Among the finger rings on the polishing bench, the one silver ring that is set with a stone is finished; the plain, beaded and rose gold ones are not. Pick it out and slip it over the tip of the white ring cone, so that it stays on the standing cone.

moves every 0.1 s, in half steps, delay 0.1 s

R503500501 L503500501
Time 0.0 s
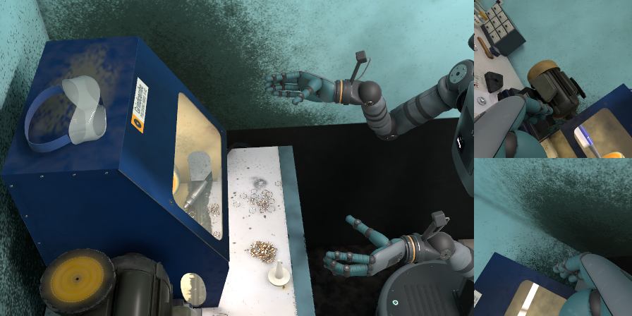C545 R517730534415488449448510585096t515488623i521606624m504606625r487607622l472604602e596791563 L544759441413492549549504587096t515512623i521394624m504394625r487393622l472396602e650806439

Rm500498500
Ri498500500m500481499r500489501l500498501
Ri496500500m500456485r500458494l502476507
Ri495500500m502445462r502437467l506446496
Rm502460456r503450448l507439468
Ri498500500l505462455
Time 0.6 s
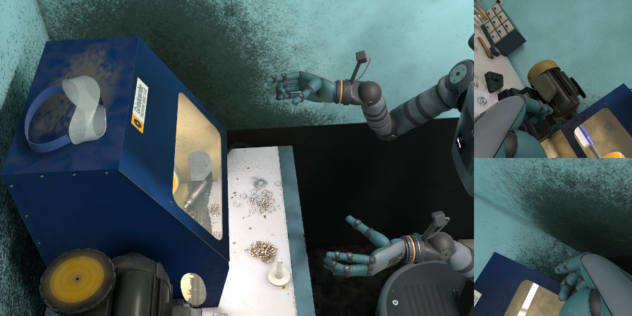C545 R517731534415488449448510585073t515488623i516605624m505547590r489543590l477549597e596791563 L544759441413492549549504587096t515512623i521394624m504394625r487393622l472396602e650806439

Rl501489465
Rm500499494l500500486
Ri500499500m500500495r500501495l500501494
R504508500501500497500t500506501i500494501
R505526497503500493500t500511501i500489501
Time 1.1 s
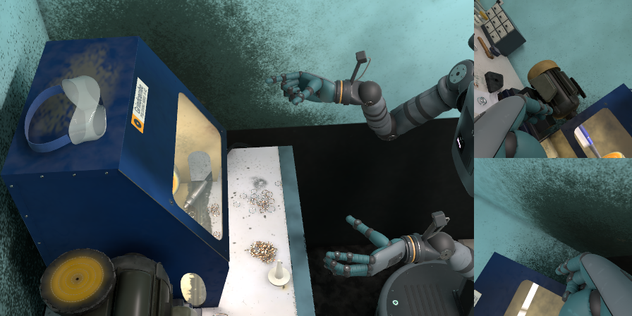C545 R517731534415488449448510585071t515488623i515604624m506543575r490540568l478538561e596791563 L544759441413492549549504587096t515512623i521394624m504394625r487393622l472396602e650806439

R507544493509502487500t500512501i500486498
R510558494514504481500t500511499i500486492
R510566494515502476500t500510493i500487484e513508509
R507564493516502473500t500512485i500489485e505502508
R506560494517504470500t501511484i501490491e500498500
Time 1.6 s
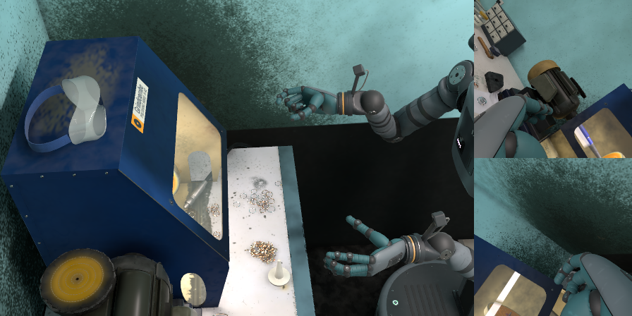C545 R519748532414511451451509587037t516509618i516579610m506543574r490540566l478539560e601794564 L544759441413492549549504587096t515512623i521394624m504394625r487393622l472396602e650806439

R504558495517504470500t501510489i501491498e495496496
R504554495518504472500t501510495i501496500
R502552496518504472500t499501500i500498500
R502552496517502470500t500506498i501492497m501500498r500500497l501501498
R501554494517502470500t500502500i500499500m501500500r500500499l500501500
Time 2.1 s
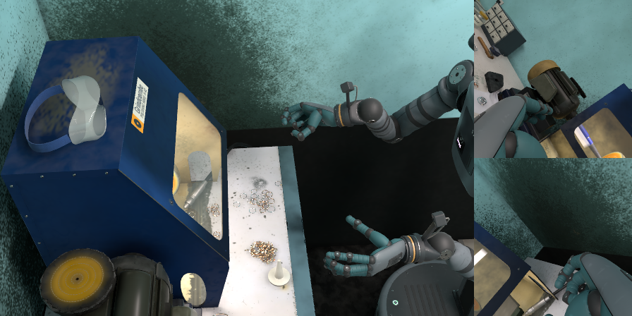C545 R520765531420543458457507590021t516520607i517570607m506544574r490540566l479539559e599793562 L544759441413492549549504587096t515512623i521394624m504394625r487393622l472396602e650806439

R500554496518504472500t501503499m500500501
R499554498518504472500r500500501l500500501e487490494
R499558498518502472500i500501500r500500501
R497560499518504472500
R496568500517504470500
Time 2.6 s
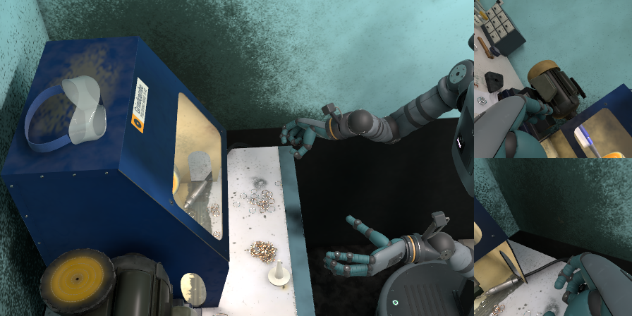C545 R519781531432567469461503592019t517523606i517570608m506543574r490540566l479539560e597792560 L544759441413492549549504587096t515512623i521394624m504394625r487393622l472396602e650805439

R496576500515502471500
R494578502512502478500e502504496 L501498502
R495576503509502487500e510508501
R496566505e515512502
R496552505502500499500
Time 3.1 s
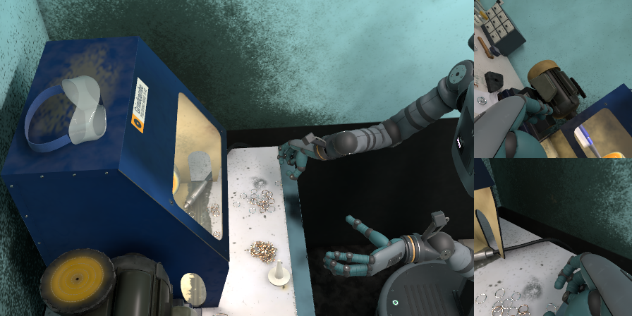C545 R518804531446582479464500593019t517523606i517570607m506543574r490540566l479539560e599794558 L544759441413492549549504587096t515512623i521394624m504394625r487393622l472396602e650806439

R498538504
R498524504
R499512503
hold
hold
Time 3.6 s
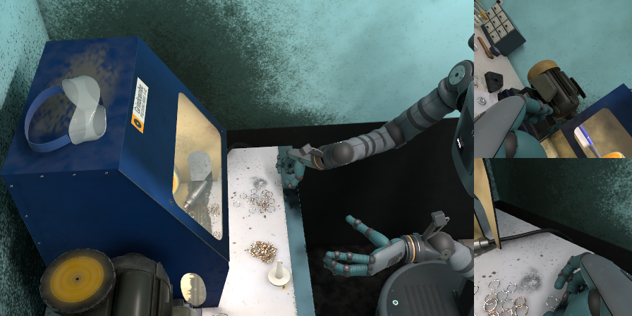C545 R517810532447582479463500593019t517523606i517570607m506543574r490540566l479539560e601795558 L544759441413492549549504587096t515512623i521394624m504394625r487393622l472396602e650806439

R503498501
hold
hold
R504498502
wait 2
R501500502
R497506507500502496500t500501500i500499500
R493512512502504492500t500504499i500496499m500500498r500500499l500500499
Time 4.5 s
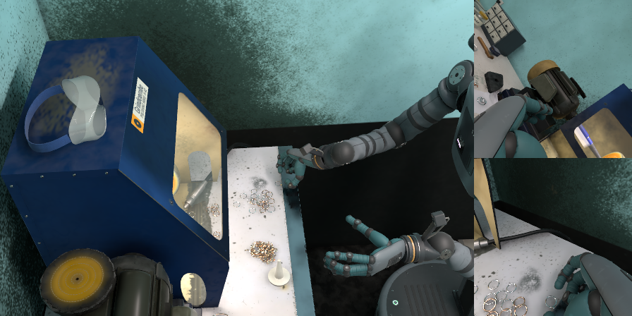C545 R517810533448583480464500593018t517524606i517570607m506543574r490540566l479539560e601795558 L544759441413492549549504587096t515512623i521394624m504394625r487393622l472396602e650806439

R490518511505504490500t500501500i500499500m500500499r499500500l500499500
R492520510504504488500t500504499i500496499m500500499r500500499l500500499
R494520506504504488500t500500501i500500501m500500501r500500501l501500500
R496520505503504491500t500501500i500498500r501500500
R500520504503504493500t500499501i500501501r500500501
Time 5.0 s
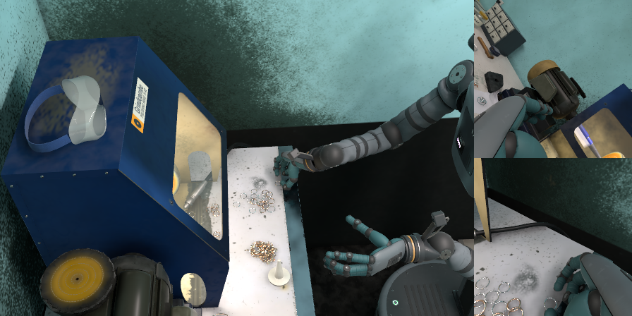C545 R515816535456589485468500595014t517527606i517567608m506543574r490540566l479539559e597793556 L544759441413492549549504587096t515512623i521394624m504394625r487393622l472396602e650806439

R501516502i500501500
R501512502
R501508502
hold
hold
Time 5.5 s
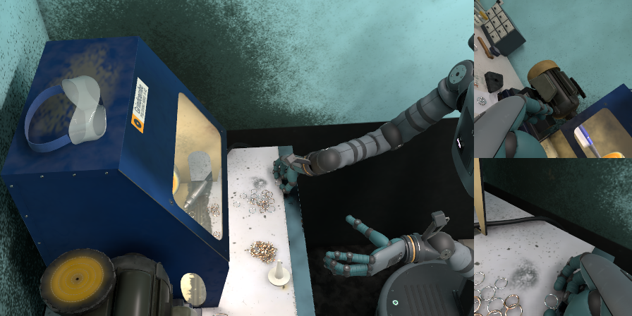C545 R515819535457589486469500595015t517526606i517568608m506543574r490540566l479539559e598793555 L544759441413492549549504587096t515512623i521394624m504394625r487393622l472396602e650806439

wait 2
Rt500505500i500495500
hold
Ri500495500
Rt500502500i501495500
Ri501495500
Rt500501500i501495500
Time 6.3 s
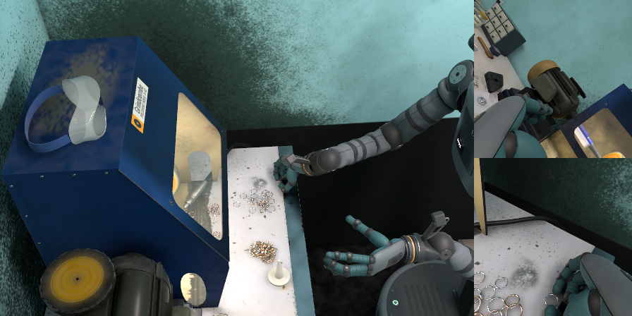C545 R515819535457589486469500595007t518531606i518562608m506543574r490540566l479539559e598793555 L544759441413492549549504587096t515512623i521394624m504394625r487393622l472396602e650806439

Rt500498500i500499500
Rt500501499i500498498m500500499r500500499l500500499
Rt500503498i500497497m500500497r500500497l500500497
Rt500504499i500496498
R503500501t500503499m500500497r500500497
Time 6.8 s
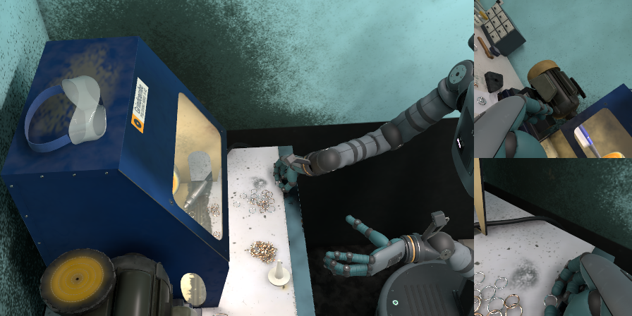C545 R515819535457589486469500595006t518531606i518560608m506543573r490540565l479539558e598793555 L544759441413492549549504587096t515512623i521394624m504394625r487393622l472396602e650806439

R503502501t500501499i501496499m500500497r500500497l500500498
Rm500500497
Rr500501498l500501498
hold
Rt499502499
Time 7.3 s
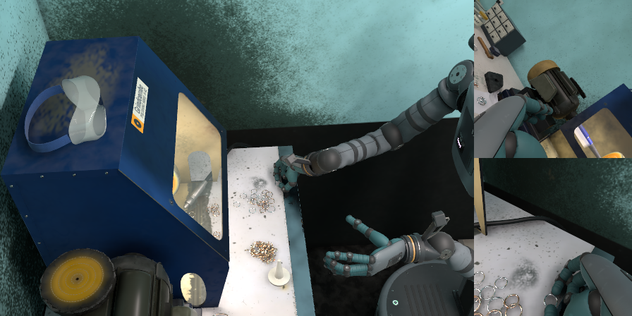C545 R515819535457589486469500595006t518531606i518561608m506543568r490541560l479540554e598794555 L544759441413492549549504587096t515512623i521394624m504394625r487393622l472396602e650806439

Ri500495498m500501499r500501499
R501496502t500503499m500501498r499501498l500500499
R502492499m500501498l500501498
R500480493498498501500i501495498m500500498
R500466481t500501498i501496498m500499500l501500500
R502458466498492501500r500500501l501499501
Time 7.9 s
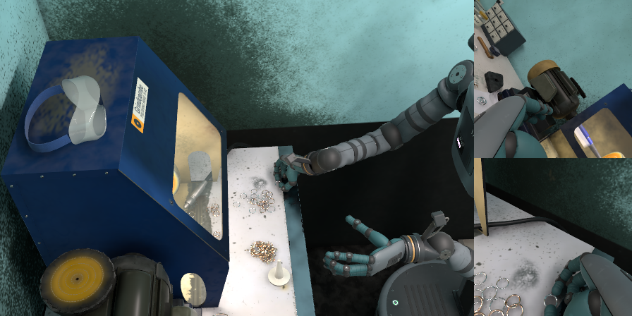C545 R515817534457589485468500595006t518531607i518560608m506545566r490542558l478541553e597793554 L544759441413492549549504587096t515512623i521394624m504394625r487393622l472396602e650806439

R501454447498484504500t500501499m500500502
R500454433496478505500r500500501l500500501
R499458425496472505500
R499464425494470506500e486488483
R499470427494470506500
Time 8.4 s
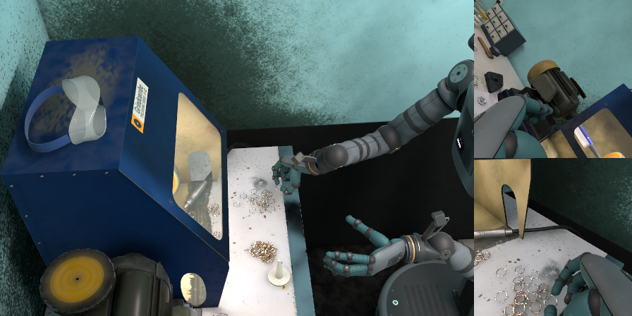C545 R514805516458587474450501587006t518531607i518560608m506544567r490542560l478541554e593790548 L544759441413492549549504587096t515512623i521394624m504394625r487393622l472396602e650806439

R498476430494468506500
R499480432494468506500
R501484431492468505500
R499486432493468507500
R499488432494468506500e491488489
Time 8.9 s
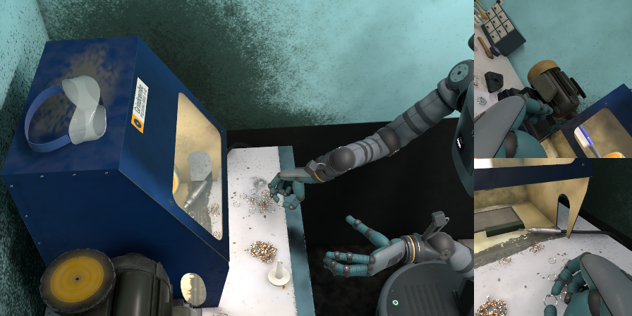C545 R514799497463583459429503570006t518531607i518560608m506544567r490542560l478541554e592788544 L544759441413492549549504587096t515512623i521394624m504394625r487393622l472396602e650806439

R499490427494468506500e481480496
R498492423493470507500e478474495
R498494418493470507500t499502498e474468493
R499496420493472504500t500503498e470460491
R500500426495478503500i501496498m500500499e471458485
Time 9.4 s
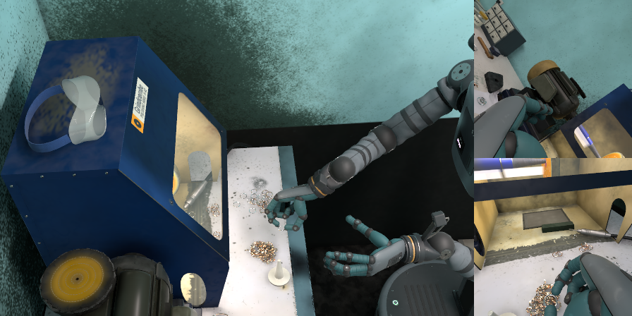C545 R513797473474578444410501543006t517531607i518560608m506544567r490542560l478541554e585780541 L544759441413492549549504587096t515512623i521394624m504394625r487393622l472396602e650806439

R499502436497484502500t500503498i501495498m500500498r500500499l500500499e477460479
R501502450497492502500r500501498e484468475
R501502464498496501500e490476478
R500500478i500496498m500500499e494482483
R501500490t500501499m500500501e496488491
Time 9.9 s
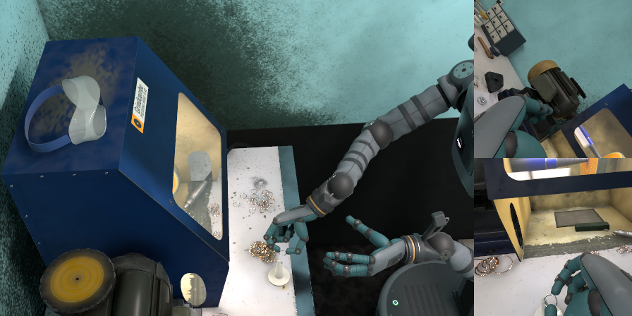C545 R513798458479577440406500533006t518532607i519561609m506544566r490542558l478541553e581773536 L544759441413492549549504587096t515512623i521394624m504394625r487393622l472396602e650806439

Rr500499501l501500501
Rm500500502r500499502
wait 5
R502498503
hold
hold
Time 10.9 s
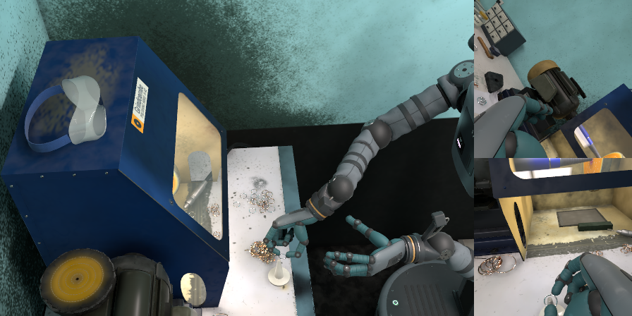C545 R513798457479577440406500533006t518532607i518560609m506544567r490542560l479540554e581772535 L544759441413492549549504587096t515512623i521394624m504394625r487393622l472396602e650806439

hold
R496502500
R492506498e496488493
R492508498e494486494
R494510499e497490495
R498516501e498494497
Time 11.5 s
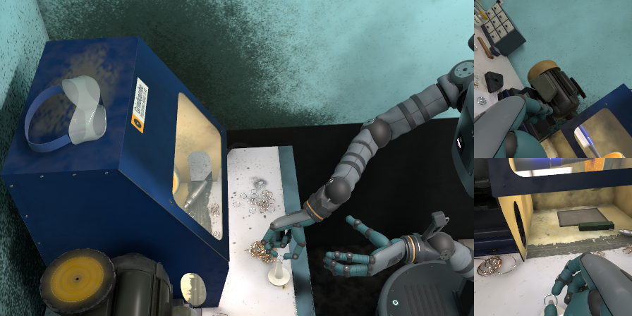C545 R511799456479577440406500533006t518532607i518560608m506544567r490542560l479540554e580770535 L544759441413492549549504587096t515512623i521394624m504394625r487393622l472396602e650806439

R501520502e499498498
R502522503
R502522503e502500499
R504520502e499496498
R502514503e499496498
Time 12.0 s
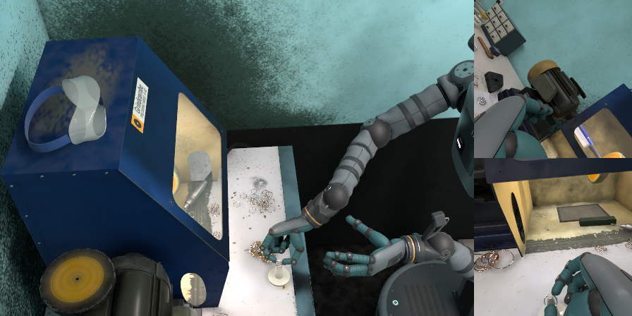C545 R511805456479577440406500533006t518532607i518560608m506544567r490542560l479540554e580770534 L544759441413492549549504587096t515512623i521394624m504394625r487393622l472396602e650806439

Re499498498
hold
R503498501
hold
Rt499501499i500497499m500500501
Rt500500499i500499500m500500501
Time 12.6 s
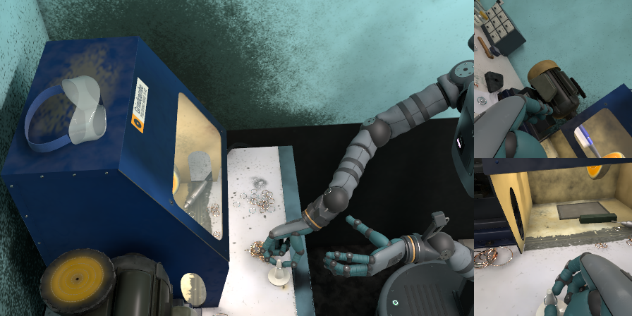C545 R510807456479577440406500533006t518531607i518560608m506544567r490542560l479540554e580769535 L544759441413492549549504587096t515512623i521394624m504394625r487393622l472396602e650806439

Rt500499500i500501500m500500499
Rt500498500m500500499
Rt500497501i500503500
Rt500497500i499505499m500500503r500500502l500500502
Rm500500505r500499504l500499504
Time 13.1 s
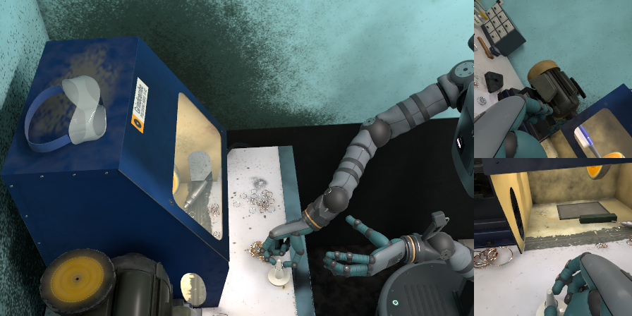C545 R511807456479577440406500533009t517530607i518562609m506544567r490542560l479540554e580769535 L544759441413492549549504587096t515512623i521394624m504394625r487393622l472396602e650806439

Rm500500506r500499505
R502496503i500501500r500499503l501499503
R502488503r500500502
R502476503m500500501r500500501e491480504
R504458502e483464506
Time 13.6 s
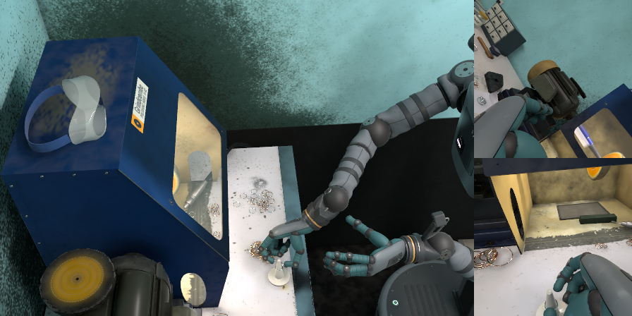C545 R511806456479577440406500533013t518528606i517566608m506544573r490540565l479539559e580769535 L544759441413492549549504587096t515512623i521394624m504394625r487393622l472396602e650806439

R508444505498500501500m500500501e479454516
R521432510494500502500e477448534
R535428521492500503500e482458550
R547444525492500503500e491482549
R551464524492500503500e498498544
